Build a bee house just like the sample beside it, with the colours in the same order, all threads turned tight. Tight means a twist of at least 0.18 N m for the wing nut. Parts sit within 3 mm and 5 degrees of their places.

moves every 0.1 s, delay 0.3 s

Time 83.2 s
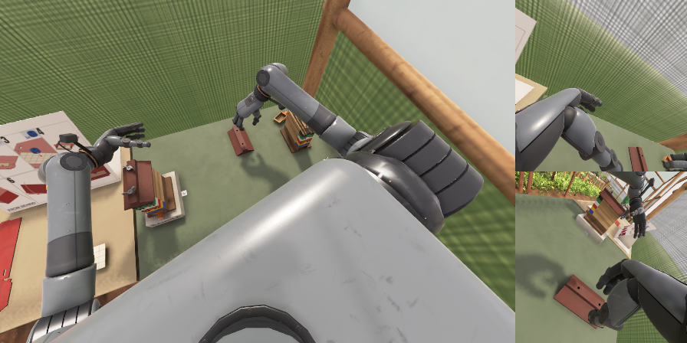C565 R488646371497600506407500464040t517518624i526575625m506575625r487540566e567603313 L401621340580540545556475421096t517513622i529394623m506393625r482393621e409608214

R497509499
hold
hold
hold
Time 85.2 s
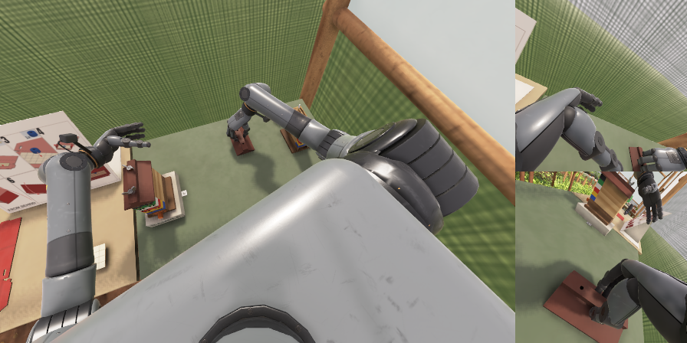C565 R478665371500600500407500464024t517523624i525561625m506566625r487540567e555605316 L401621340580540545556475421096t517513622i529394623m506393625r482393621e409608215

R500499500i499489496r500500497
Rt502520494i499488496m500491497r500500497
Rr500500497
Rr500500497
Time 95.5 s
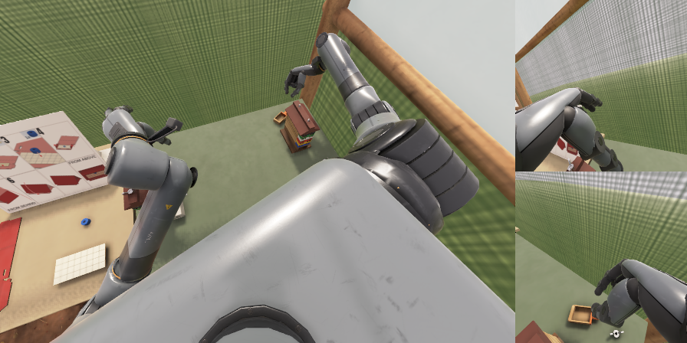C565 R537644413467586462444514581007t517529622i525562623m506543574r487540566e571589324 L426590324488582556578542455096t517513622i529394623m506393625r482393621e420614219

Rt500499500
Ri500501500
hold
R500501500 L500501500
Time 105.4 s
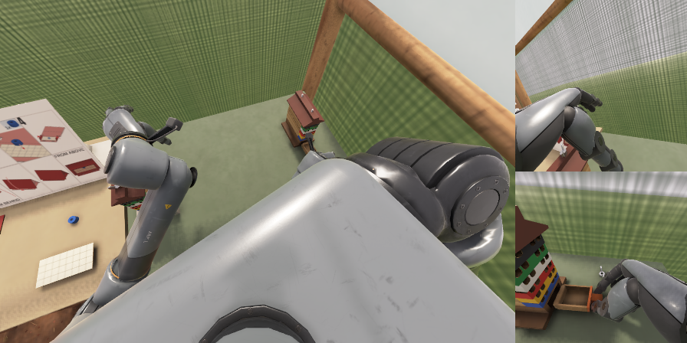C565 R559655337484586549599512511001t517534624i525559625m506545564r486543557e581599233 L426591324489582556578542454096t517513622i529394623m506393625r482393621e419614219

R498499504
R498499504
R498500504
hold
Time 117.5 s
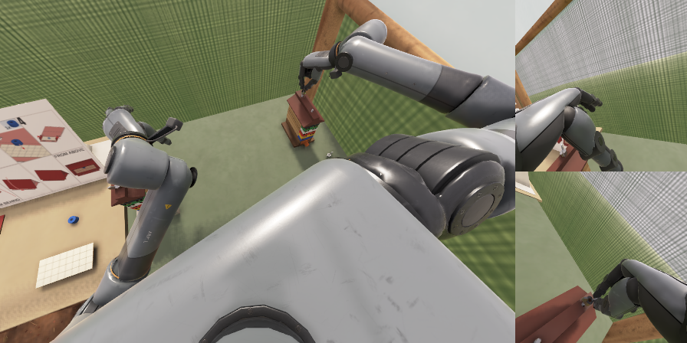C565 R543610387497600509429492570000t516539623i524552625m506545563r487542557e612557293 L426591324489582556578542454096t517513622i529394623m506393625r482393621e420614219

hold
hold
hold
Rt502504499i500496499
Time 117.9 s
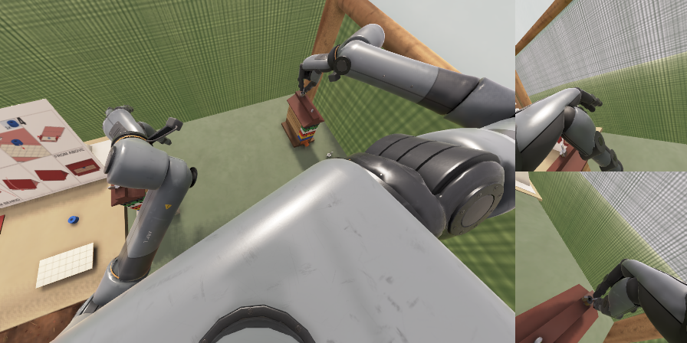C565 R543612387497600509429491570000t516539623i524552625m506545563r487542557e612557293 L426591324489582556578542454096t517513622i529394623m506393625r482393621e419614219

Rt499500500i500499500
Rt500499500i500501500
Rt500498500i500502500
Rt500498500
Rt500497500i500503500
Rt501492500i501509500m500499504r500499504
Rt501492500i501510500m500500506r500499505
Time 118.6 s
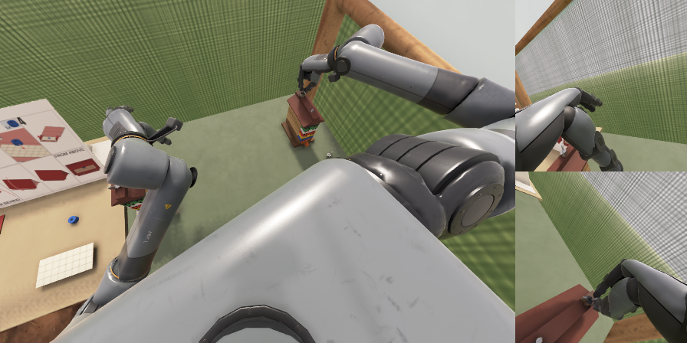C565 R543612387497600509429491570000t516537624i524555625m506545563r487542557e612557293 L426591324489582556578542454096t517513622i529394623m506393625r482393621e420614219

Rm500500506r500499505
Rt500497500m500500506r500499506
Rm500500505
Rt500499500m500500504
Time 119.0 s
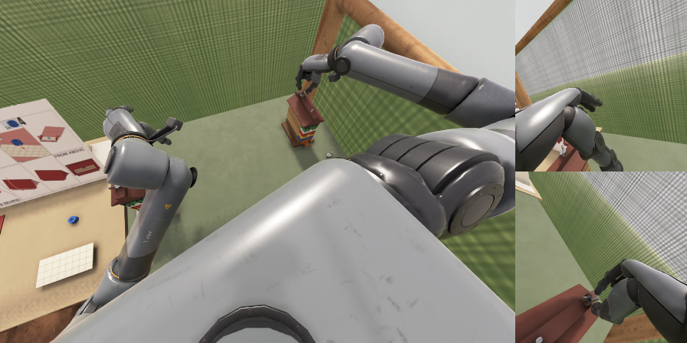C565 R543612387497600509429491570008t517529624i525564625m506544569r487541561e612557293 L426591324489582556578542454096t517513622i529394623m506393625r482393621e420614219

Rm500500503r500500502
hold
hold
hold
hold
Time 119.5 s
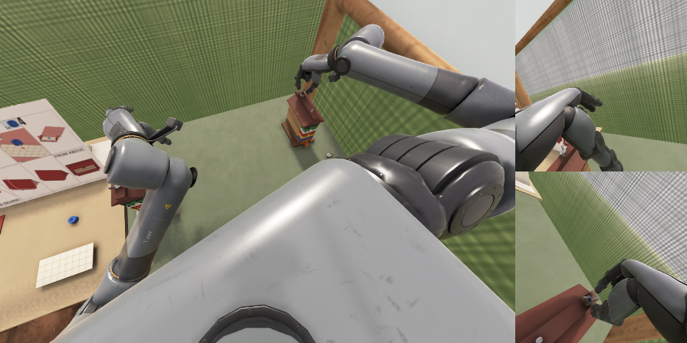C565 R543612387497600509429491570010t517528624i525565625m506544575r487540567e612557293 L426591324489582556578542454096t517513622i529394623m506393625r482393621e419614219

hold
R500498500 L500498500
R500492500e500492500 L500492500e500492500
R500484499e500483500 L500484500e500483499
R500477499e500478499 L500477499e500478500
R500473499e500478499 L500474499e500478503
R500475500e500478500 L500475499e500479503
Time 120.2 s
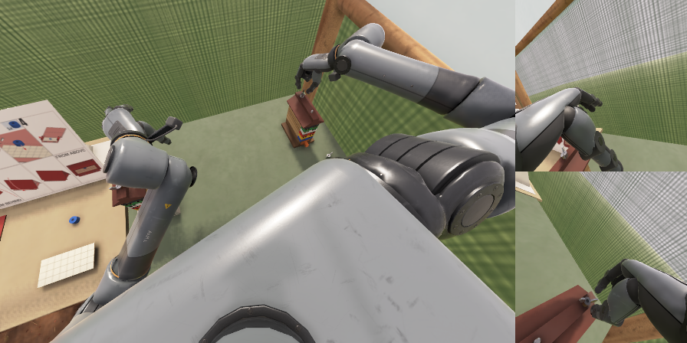C565 R543612387497600509429491570010t517528624i525565625m506544575r487540567e612558293 L426590324489582556578542454096t517513622i529394623m506393625r482393621e420615219

R500479500e500479500 L500479500e500480501
R500481500e500480500 L499480500e500480500
R499480500e500480500 L499480500e500480500
R499483500e500481500 L500483500e500480498
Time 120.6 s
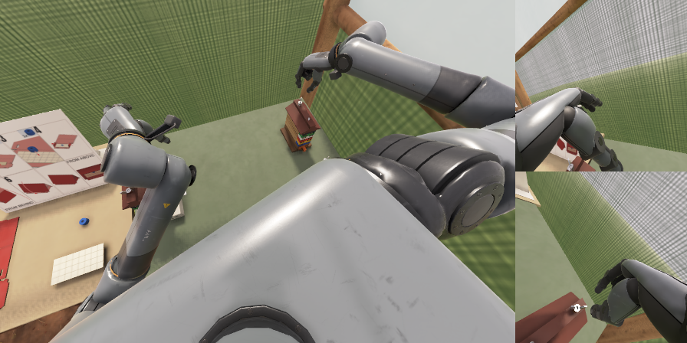C565 R543611387497600509429491570010t517528624i525565625m506544575r487540567e612557293 L426589324489582556578542454096t517513622i529394623m506393625r482393621e419614220

R500490500e500485500 L500491500e500484495
Re500493500
L500500500
hold
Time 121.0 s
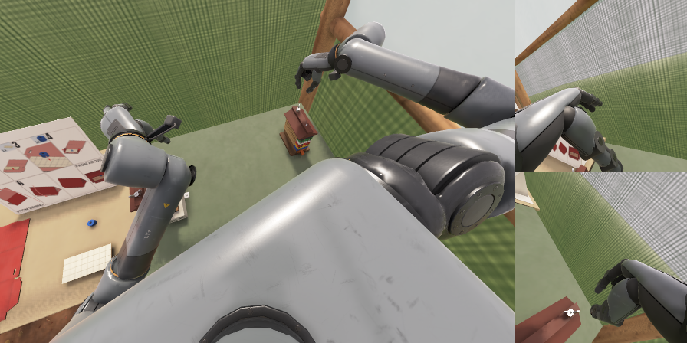C565 R543612387497600509429491570010t517528624i525565625m506544575r487540567e612558293 L426590324489582556578542454096t517513622i529394623m506393625r482393621e419615220

hold
R499500500
R495499502500500501500 L498496502500501501500
R489499506501501502500 L496493506499503502500
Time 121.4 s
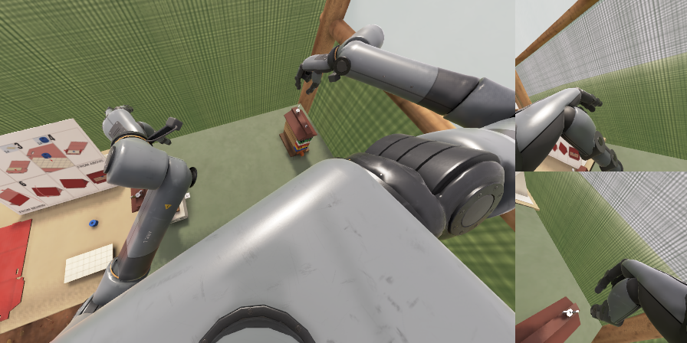C565 R543612387497600509429491570010t517528624i525565625m506544575r487540567e612557293 L426590324489582556578542454096t517513622i529394623m506393625r482393621e419614219

R478499511501502503500 L492489511497506503500
R468499514501504504500 L489485516495509505500
R460498516503507506500 L487481518494513508500
R455499513504509508500 L487480518494515509500
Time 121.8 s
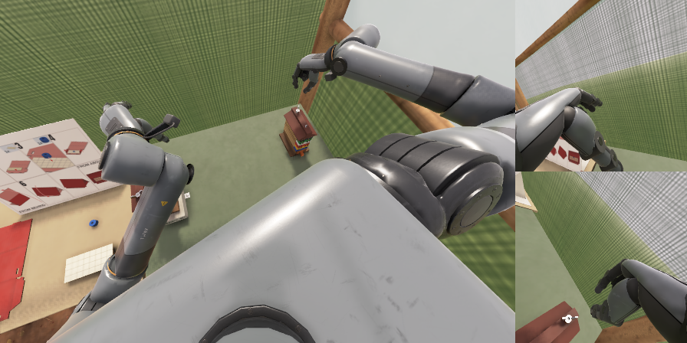C565 R539612389495599509430490570010t517528624i525565625m506544575r487540567e611557295 L425588326489582555576543451096t517513622i529394623m506393625r482393621e418613220

R452498506506511511500 L487478518495515510500e476480514
R452498499507513513500 L487478519496515510500e476479513
R453499490508514513500 L488479518497513509500e480481512
R456499482509514512500 L489482516498510507500e485483511
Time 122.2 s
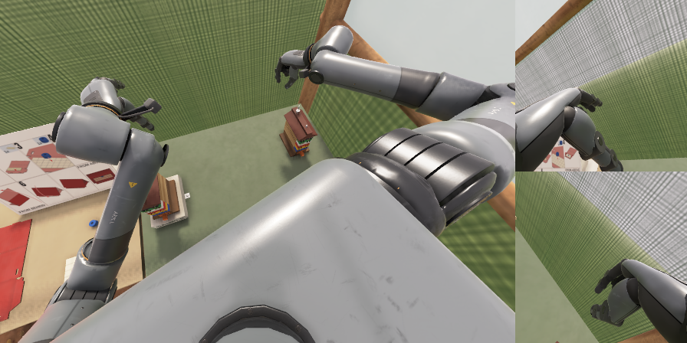C565 R522612395487598515439480577010t517528624i525565625m506544575r487540567e606560304 L420581334489586550559546434096t517513622i529394623m506393625r482393621e411608227

R459498474510514512500 L491486512499507504500
R463498466510513511500 L494490507500504502500
R469498459509511508500 L497495503
R474498456508509506500e472534462
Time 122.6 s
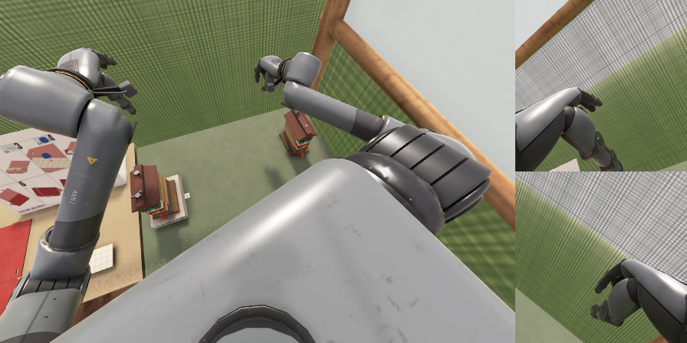C565 R501611391474592530462461584010t517528624i525565625m506544575r487540567e596587302 L415572341487587548540549423096t517513622i529394623m506393625r482393621e402599233

R480498459506507505500e480522467
R485500464503504503500e488513474
R490500474502502501500e494506483
R495500484e497503490
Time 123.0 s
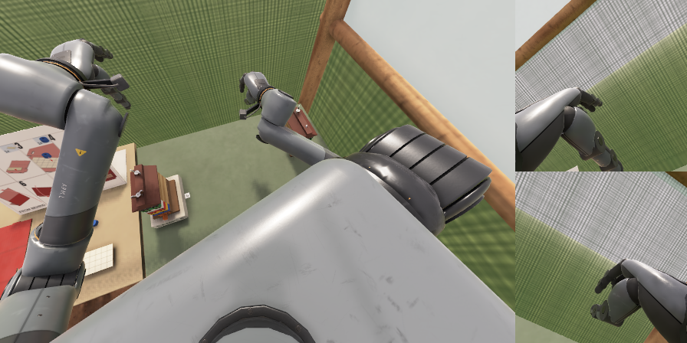C565 R487610372469583547483447583010t517528624i525565625m506544575r487540567e579610283 L413570343487587548538549422096t517513622i529394623m506393625r482393621e401597235

R498500493e499501496
R500500498
R500500500
hold
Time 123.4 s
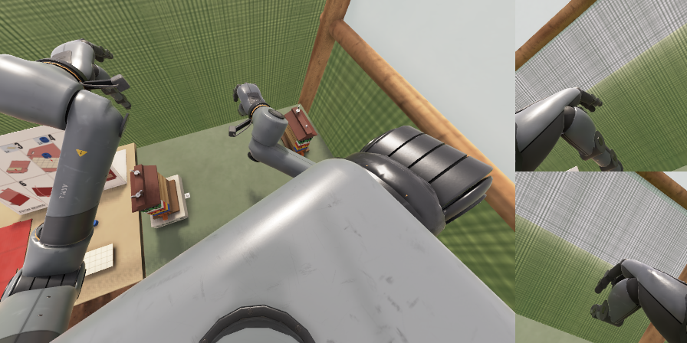C565 R484610364469582549485445582010t517528624i525565625m506544575r487540567e577612278 L414570343487587548538549422096t517513622i529394623m506393625r482393621e401597235

hold
B500500494
B500500484
B501500471
R502500501 L502499501 B502500459
B502500449
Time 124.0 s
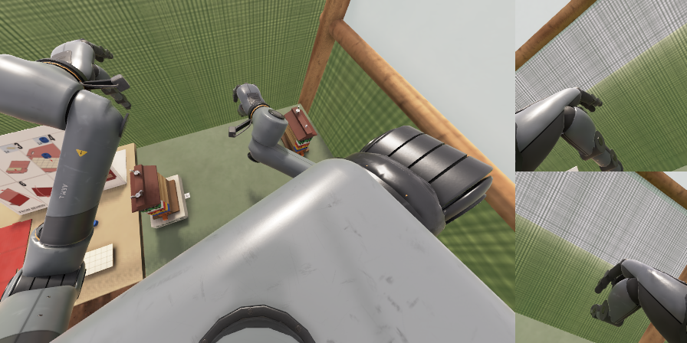C565 R484610364469582549484445582010t517528624i525565625m506544575r487540567e578612278 L414570343487587548538549422096t517513622i529394623m506393625r482393621e401597235

B502500441
R501500500 L501500500 B502500435
L501500500 B502500429
R501500499 B502500425
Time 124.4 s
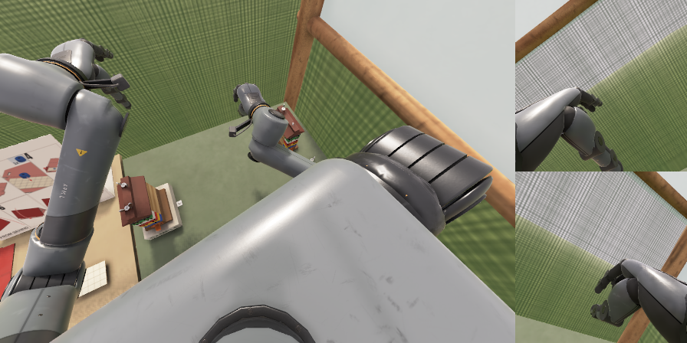C565 R485610364469582549484445582010t517528624i525565625m506544575r487540567e579612276 L414570343487587548538549422096t517513622i529394623m506393625r482393621e401597237

B502500422
R501500500 B503500421
B503500423
B503500426
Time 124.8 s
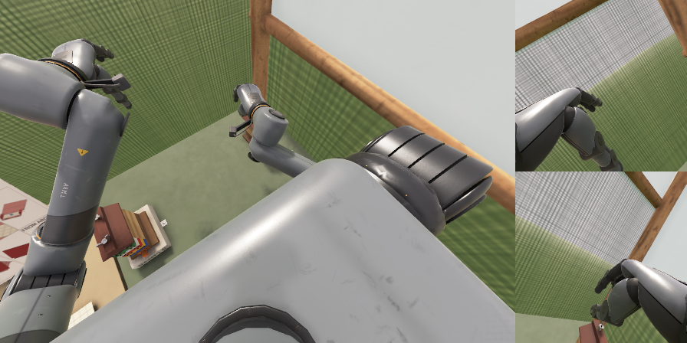C565 R485610364469582549484445582010t517528624i525565625m506544575r487540567e578612278 L414570343487587548538549422096t517513622i529394623m506393625r482393621e401597235

B502500431
B502500437
B502500445
B501500454
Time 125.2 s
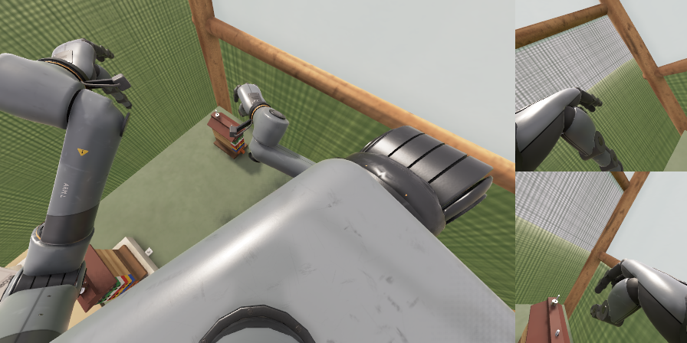C565 R485610364469582549484445582010t517528624i525565625m506544575r487540567e579612275 L414570343487587548538549422096t517513622i529394623m506393625r482393621e401597238

R499500500 L499500499 B501500464
B501500476
R498499499 B501500488
L498500499
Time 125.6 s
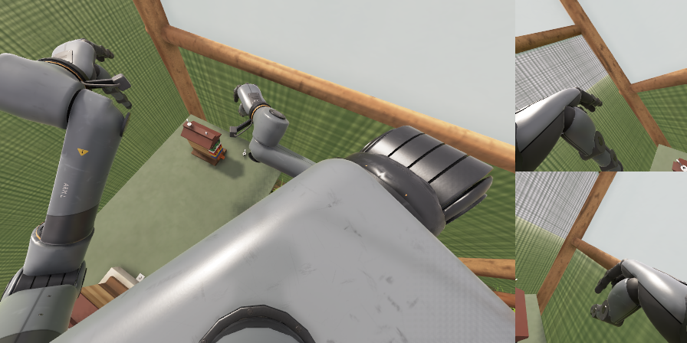C565 R485610364469582549484445582010t517528624i525565625m506544575r487540567e578612277 L414570343487587548538549422096t517513622i529394623m506393625r482393621e401597235

hold
hold
R500500500
hold
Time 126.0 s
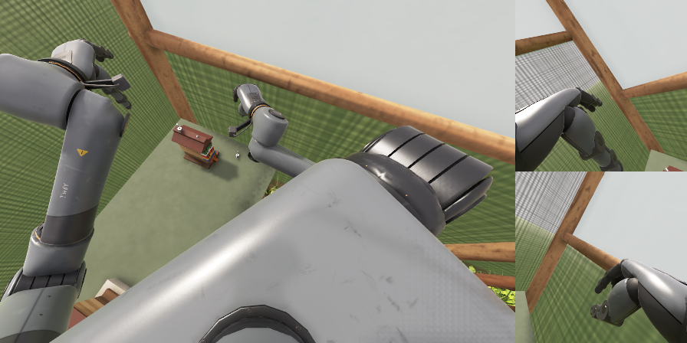C565 R484610364469582549484445582010t517528624i525565625m506544575r487540567e578612278 L414570343487587548538549422096t517513622i529394623m506393625r482393621e401597235

hold
hold
R499507499499498499500
R498516499497496498500t500503500i500497500
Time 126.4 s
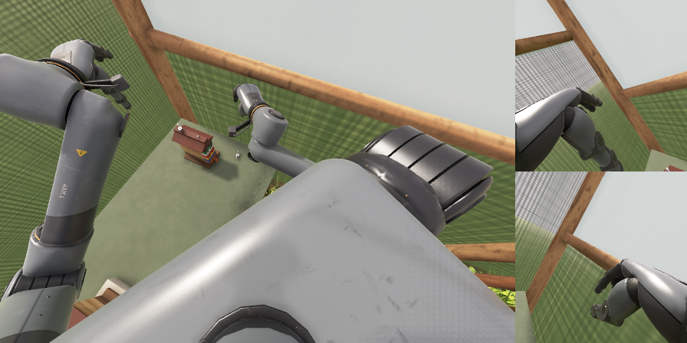C565 R484610364469582549484445582010t517528624i525565625m506544575r487540567e577612278 L414570343487587548538549422096t517513622i529394623m506393625r482393621e401597235

R497527498495492496500t500503499i499496499m500500499r500500499
R496536498492488494500t500507499i499492498m500500497r500500497
R495542498490484492500t500501500i500498500m500499500r500501500e519484523
R494541498489481490500t501503499i500497499m500499500r500501500
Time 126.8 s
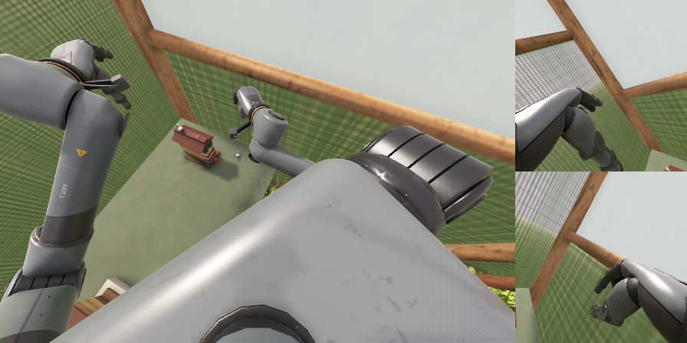C565 R484615363469584545480448583008t517529624i525564625m506544575r487540567e580611278 L414570343487587548538549422096t517513622i529394623m506393625r482393621e401597235

R494539498489481488500t500498501i500503501m500500502r500500502
R495537498490481488500
R494538498491481487500
R494539498492481487500
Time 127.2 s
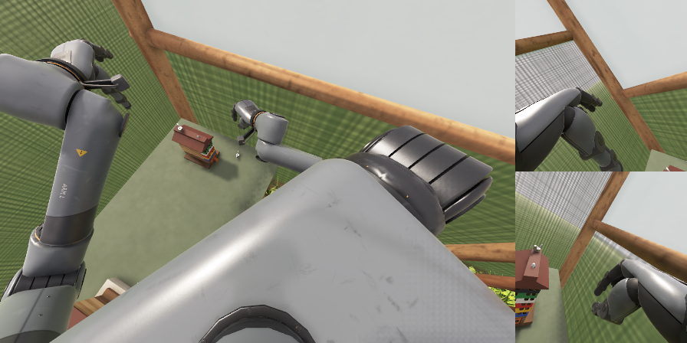C565 R481633362472593524453465581002t517533623i525559624m506543574r487541566e586603291 L414570343487587548538549422096t517513622i529394623m506393625r482393621e401597235

R494542497494482487500
R494545497495484487500
R494543497496488490500
R495538496498492494500
